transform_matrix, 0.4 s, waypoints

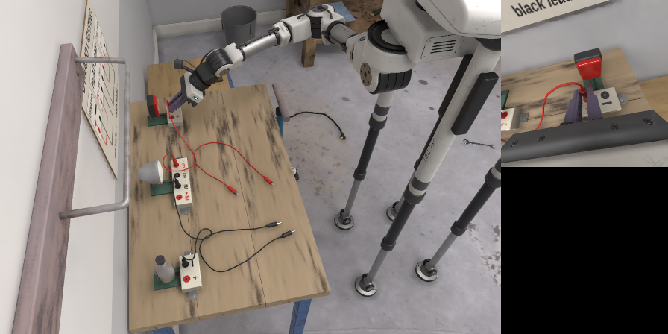R 813 -251 71, 76 0 -66, 0 -100 0, 11. Camera 717 757 992, -9 -61 -79, -98 18 -2
matrix: 0.656 0.000 0.755 0.813 -0.003 -1.000 0.003 -0.251 0.755 -0.004 -0.656 0.071; gripper: 0.011

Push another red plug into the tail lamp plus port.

matrix: 0.656 0.002 0.755 0.813 -0.001 -1.000 0.003 -0.251 0.755 -0.002 -0.656 0.054; gripper: 0.000
